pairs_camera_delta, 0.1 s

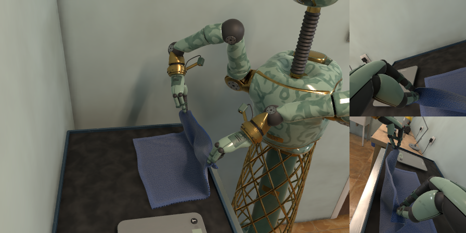R 32 -25 1112, 25 86 44, -29 50 -82, 0, tips 15 33 104, 15 44 106, 5 38 53. L 101 120 898, -46 68 58, 69 -13 71, 0, tips 14 -30 104, 15 -44 106, 5 -38 53. Camera 708, 5 -84 -54

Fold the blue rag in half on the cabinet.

R: position x=-36 y=+17 z=+0 rotation rx=+0.5 ry=-1.1 rz=+1.6 thumb thumb_x=+0 thumb_y=+17 thumb_z=-7 index index_x=+2 index_y=-18 index_z=-8 middle middle_x=+0 middle_y=+0 middle_z=+0 | L: position x=-30 y=+16 z=+2 rotation rx=+0.1 ry=-3.4 rz=+3.1 grip=+1 thumb thumb_x=+1 thumb_y=-17 thumb_z=-6 index index_x=+2 index_y=+17 index_z=-7 middle middle_x=+0 middle_y=+0 middle_z=+0
